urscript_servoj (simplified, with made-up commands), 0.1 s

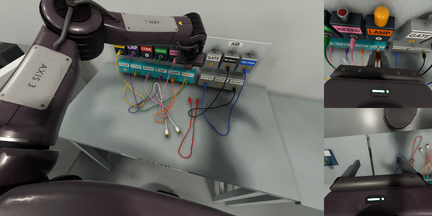R joints 12 146 6 111 -85 58 110, 345 -385 380, 0 0 -100, 0 100 0, 110. L joints 110 7 -118 68 -54 -7 -28, 719 25 188, 64 -1 -77, -2 -100 0, 13. Torso joints 738. Base. Head 14 52. Camera 129 16 582, 60 15 -79, 24 -97 0
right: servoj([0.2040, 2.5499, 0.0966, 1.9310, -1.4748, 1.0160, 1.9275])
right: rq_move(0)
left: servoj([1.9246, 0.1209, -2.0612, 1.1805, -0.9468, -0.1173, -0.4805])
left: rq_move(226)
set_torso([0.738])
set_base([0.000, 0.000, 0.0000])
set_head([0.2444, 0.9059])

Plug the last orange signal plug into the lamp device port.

right: servoj([0.2075, 2.5498, 0.0963, 1.9334, -1.4763, 1.0169, 1.9274])
left: servoj([1.8995, 0.0904, -2.0707, 1.0997, -0.9274, -0.0988, -0.5112])
left: rq_move(255)
set_base([0.000, 0.000, -0.0001])
set_head([0.2427, 0.9062])
